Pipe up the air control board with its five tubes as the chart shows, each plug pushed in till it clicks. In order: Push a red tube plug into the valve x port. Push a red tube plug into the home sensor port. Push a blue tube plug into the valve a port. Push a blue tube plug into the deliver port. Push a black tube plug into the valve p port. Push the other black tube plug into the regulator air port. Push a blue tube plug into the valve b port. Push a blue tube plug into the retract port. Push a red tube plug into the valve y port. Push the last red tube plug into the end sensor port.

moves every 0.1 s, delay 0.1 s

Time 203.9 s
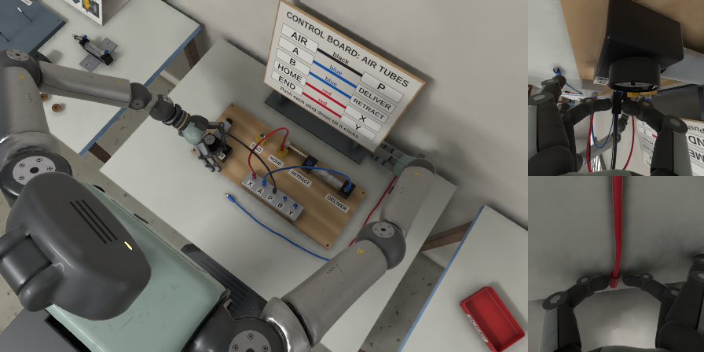C572 R608793345515592537418491556018t500481629i523602629m500517631r477603629e552689268 L460776358573562471536501593014t500517628i523421644m500485630r477419644e351679366

R498499498500499500500 Lt500501500i500490495r500492495
Li500486492r500489493
Li500486492r500487492
Li500488492r500487491
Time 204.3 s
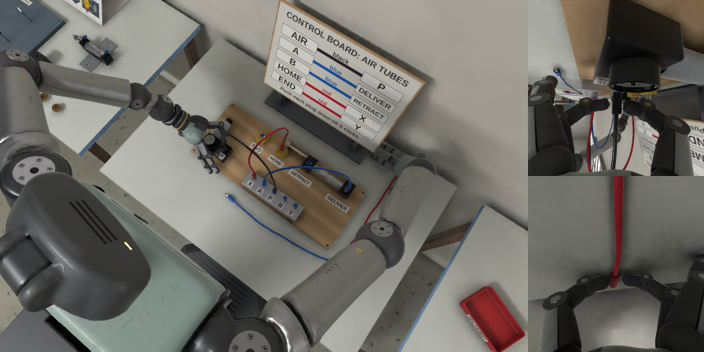C572 R608793346515592537417491556018t500481629i523602629m500517631r477603629e552689269 L460776358573562471536501593017t500519628i523409638m500484630r477409638e351679366

Lt500500501i500490493r500490492
R499498497 Li500492494
Lr500496496
Li500498498
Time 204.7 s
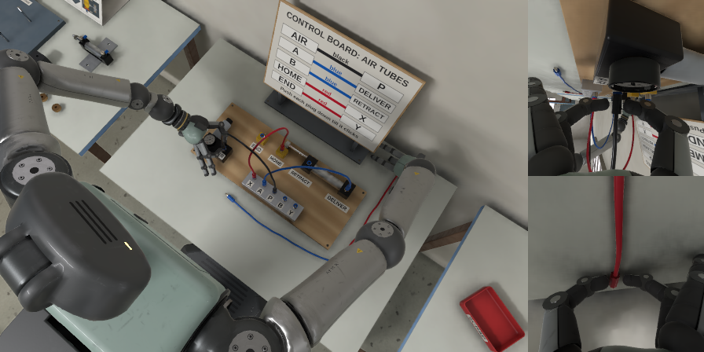C572 R608793345515592537417491556018t500481629i523602629m500517631r477603629e552689268 L460776358573562471536501593018t500519629i523398630m500484630r477402633e351679366

Lr500496496
hold
Li500497497
Rt500503500m500496500 Lr500493494
Rt500505500m500495500
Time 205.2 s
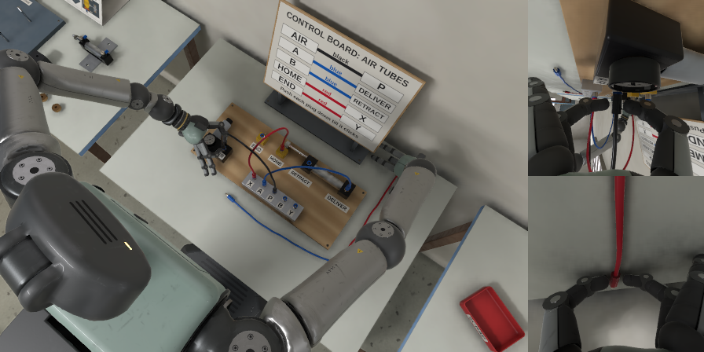C572 R608793345515592537417491556017t500482629i523602629m500516631r477603629e552689268 L460776358573562471536501593018t500519629i523400631m500484630r477402633e351679366

Rm500495500 Lr500496496
Rt500504500m500495500
Rt500501500m500495500
R498499497t500501498i500499501m500495497r500499501
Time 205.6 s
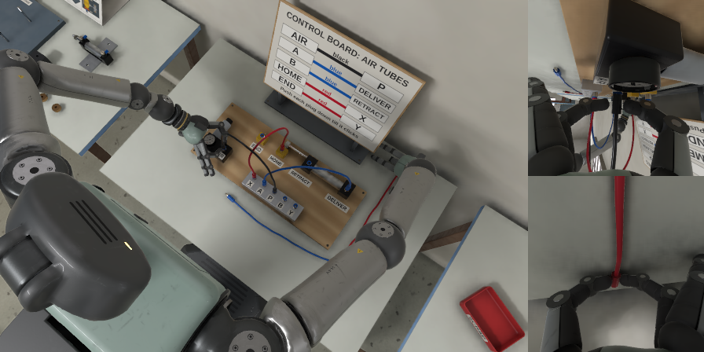C572 R608793345515592537417491556009t500485629i523602629m500512631r477603629e552689268 L460776358573562471536501593018t500519629i523400631m500484630r477398630e351679366

R498501497t500507495i500495504m500487492r500495504
Rt500513491i500494505m500481485r500494505
R499501498t500514491i500494505m500480486r500494505
R499501498t500515491i500494505m500479486r500494505
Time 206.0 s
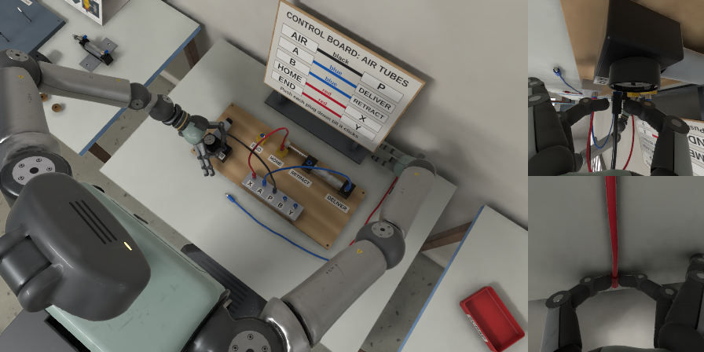C572 R608793345515592537417491556007t500486628i523598633m500510629r477597633e551690269 L460776358573562471536500593018t500519629i523400631m500484630r477398629e351679366

Ri500494505r500494505
Ri500494505r500493505
Ri500494505r500493504
Ri500492506r500493504
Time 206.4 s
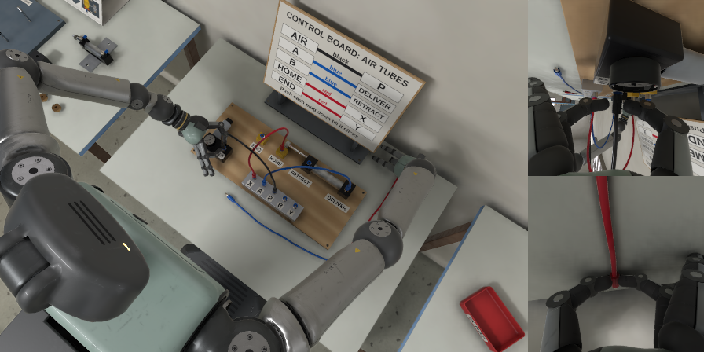C572 R608793345515592537417491556006t500486629i523597634m500510630r477591638e551690269 L460776358573562471536500593018t500519629i523400631m500484630r477398629e351679366

Ri500492506r500493504
Rr500493504
Rr500493504
R498499496 L498498500
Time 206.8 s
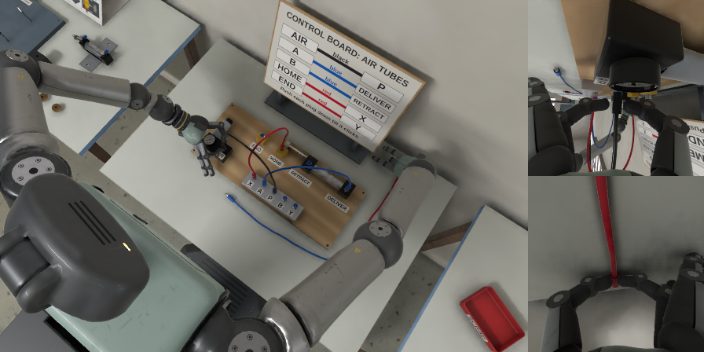C572 R608793345514592537417491556006t500486629i523596635m500510630r477582643e551690269 L460776358573562471536501593018t500519629i523400631m500484630r477398629e351679366

R498494493 L493497501
R498486489 L486493504
R496476486 L478489508
R494464484 L472483514503498503500
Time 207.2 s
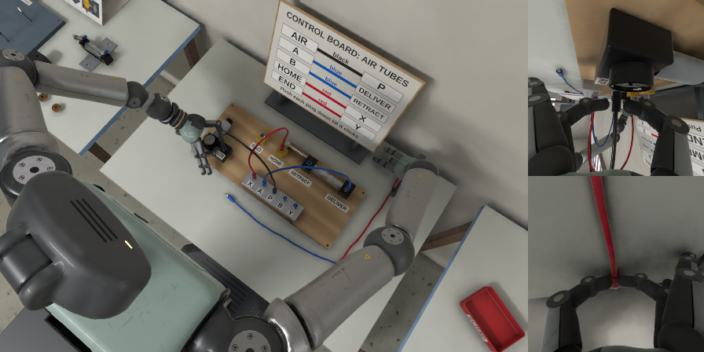C572 R607788342515592537417491556006t500486629i523590640m500510630r477579645e560683259 L454774361573562471536501593018t500519629i523400631m500484630r477398629e346676364

R495453482 L467477521509494508500
R495446481500499500500 L465472526513490513500
R495441480499496500500 L465468531516488516500
R495440480497493500500 L466466533518487517500
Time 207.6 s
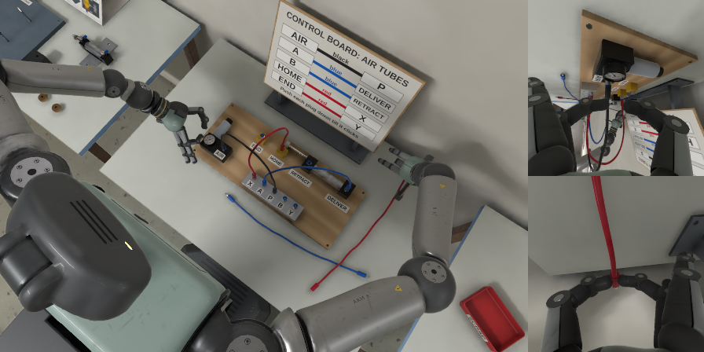C572 R605769335516592537417492555006t500486629i523589640m500510630r477579645e569669243 L441764371565575489526491596018t500519629i523400631m500484630r477398629e333667355

R494441481497490500500e506464481 L467467532519486518500e490491492
R488442483496488500500 L467467533519486518500e491491491
R480443483496487500500 L466467534519486518500
R470449485496486500500 L466469532518486518500
